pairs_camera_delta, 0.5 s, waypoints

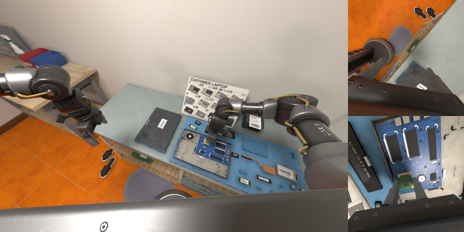R 229 151 758, 0 62 78, -38 72 -58, 35. L -361 77 571, 0 62 78, -5 -78 62, 110. Base. Camera 1582, 0 -62 -78

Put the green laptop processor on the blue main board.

R: position x=-3 y=+8 z=+15 rotation rx=+0.2 ry=+0.0 rz=+0.0 grip=-9 | L: position x=+0 y=+0 z=+0 | base forward=+0 left=+0 turn_left=+0.0
